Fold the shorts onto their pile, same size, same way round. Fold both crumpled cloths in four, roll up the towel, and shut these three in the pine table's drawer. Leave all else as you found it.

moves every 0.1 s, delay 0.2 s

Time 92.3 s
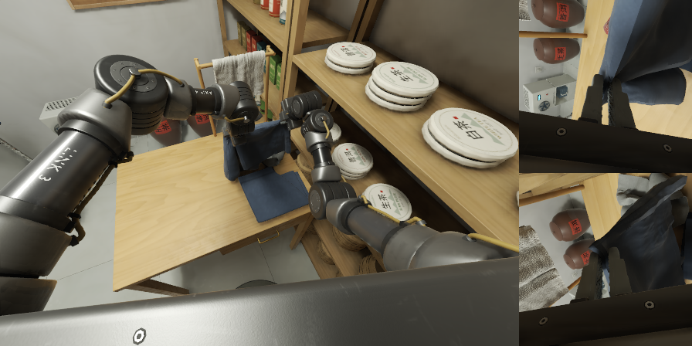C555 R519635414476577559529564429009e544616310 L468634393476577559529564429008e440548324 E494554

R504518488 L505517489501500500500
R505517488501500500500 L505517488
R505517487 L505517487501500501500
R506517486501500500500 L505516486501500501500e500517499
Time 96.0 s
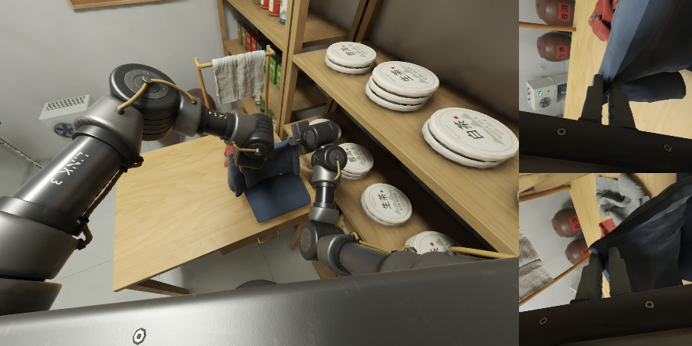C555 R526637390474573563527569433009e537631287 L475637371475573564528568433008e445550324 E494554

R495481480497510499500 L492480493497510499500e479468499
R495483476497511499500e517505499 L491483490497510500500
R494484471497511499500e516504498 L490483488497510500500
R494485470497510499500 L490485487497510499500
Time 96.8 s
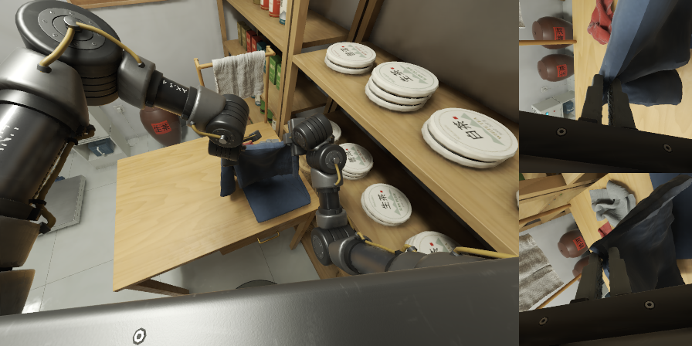C555 R522624372491578562512563423009e547634286 L468624364490578562511563423008e427530323 E494554

R499498492 L498498497e490503500
R500499497
hold
hold
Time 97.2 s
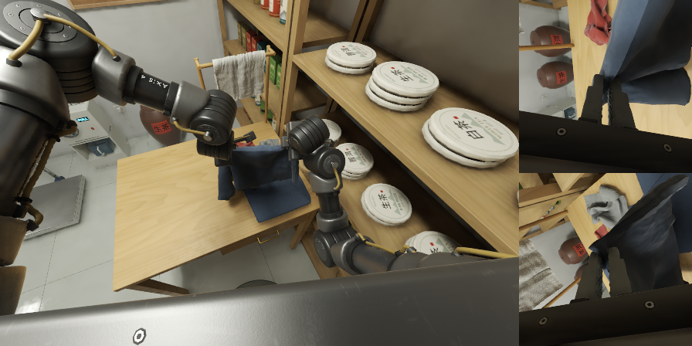C555 R521622368494579561508561422009e548634286 L467622362494579561508562422008e423531322 E494554

hold
hold
B500500503
B501500512
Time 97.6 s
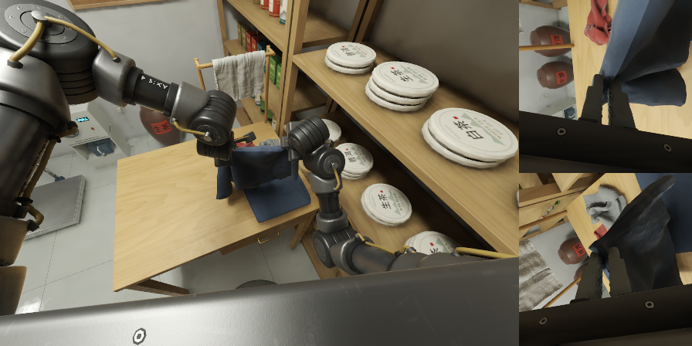C555 R521622368494579561508561421009e548634286 L467623362493579562508562422008e423531322 E494554

B502500528
L498499499 B504500546
R496500500 L496499499 B505500560
B506500569
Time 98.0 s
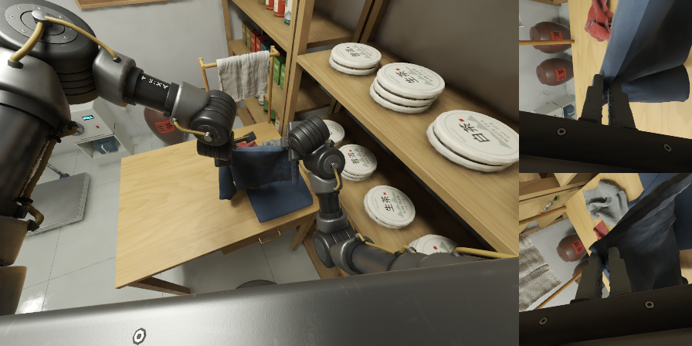C554 R521622368494579561508561422009e547634286 L466622362493579562508562422008e422531323 E494554

B506500573
L499499499 B506500572
B506500569
B505500559
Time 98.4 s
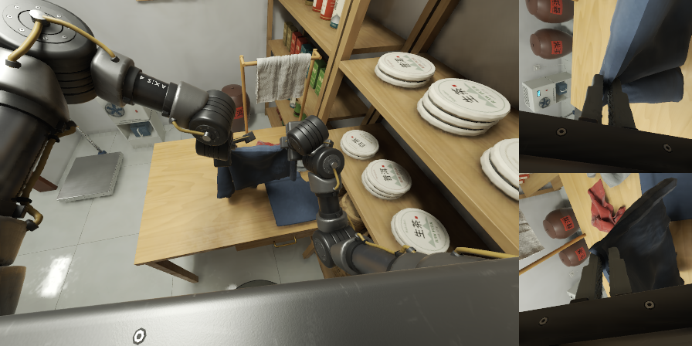C555 R521623368494579561508561421009e546634287 L466623362494579561508562422008e420531320 E494554

R501499499 B504500546
L501499500 B502500531
R502499499 L502499500 B502500513
R504499499 L504499500 B508500503
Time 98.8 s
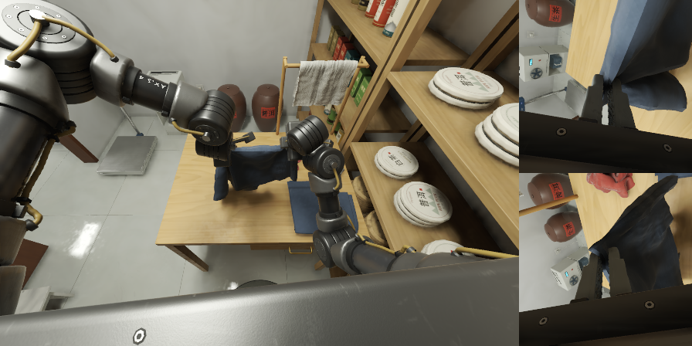C555 R521623368494579561508561421009e548634286 L466622362494579562508562422008e423531322 E494554

B522500500
R502501502 B537500503
B550500506
B558501507
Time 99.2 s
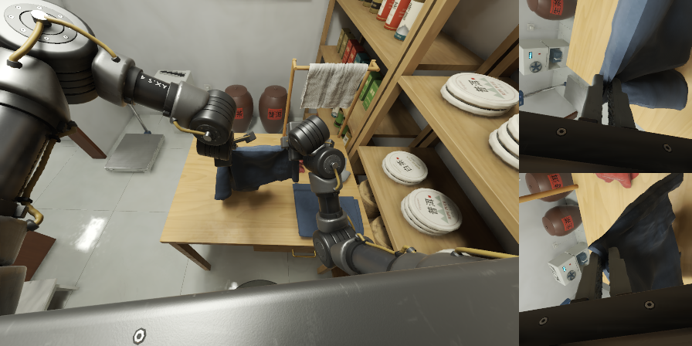C554 R521622368494578562508562422009e547634291 L467622363493578562508563422008e422531327 E494554

B560501507
B556500506
B548500503
B536500504
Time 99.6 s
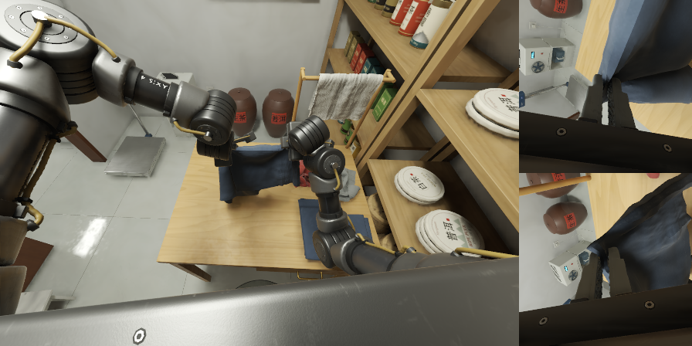C555 R521623367494579561508561421009e548634285 L467623362494579561508562422008e423531321 E494554

B520500503
hold
hold
hold
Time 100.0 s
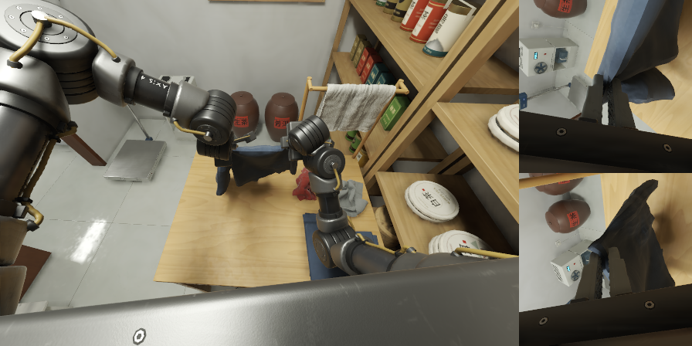C555 R521623367494579561508561421009e547634284 L467623362493579561508561422008e423531321 E494554

hold
hold
hold
L499500501
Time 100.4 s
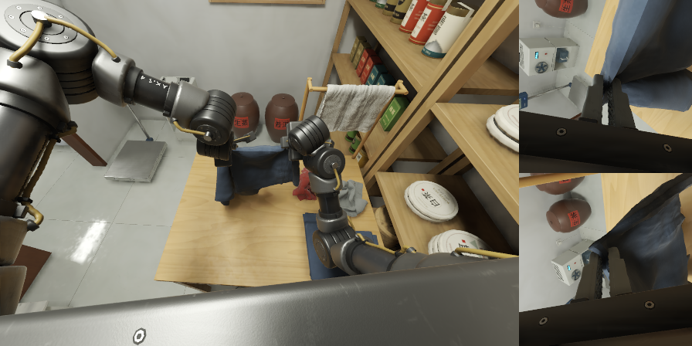C554 R521622368494579561508562422009e548634287 L467622362494578562508562422008e423531324 E494554

hold
hold
hold
hold
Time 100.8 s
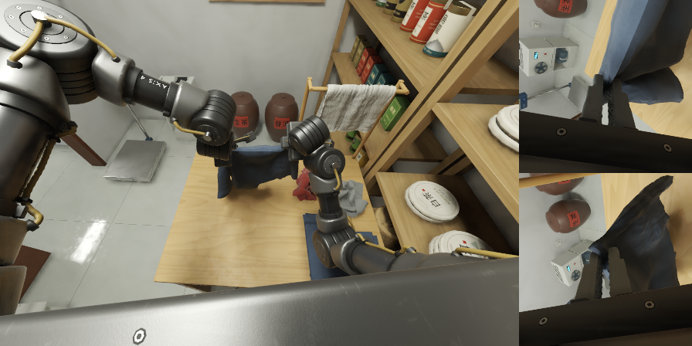C555 R521623367494579561508561421009e548634285 L467623362493579561508562422008e423531322 E494554

hold
hold
hold
hold
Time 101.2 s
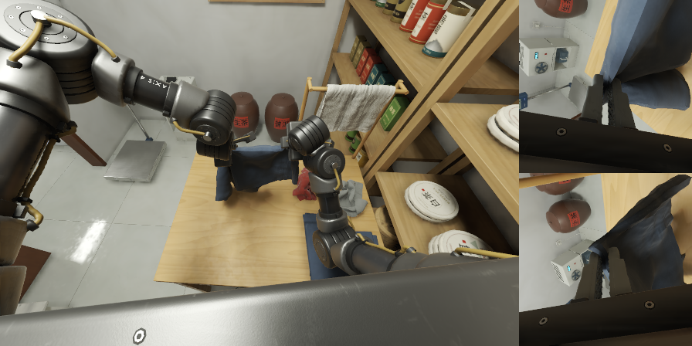C555 R521622368494579561508561421009e548634286 L467622362493579561508562422008e423531322 E494554

hold
hold
hold
hold
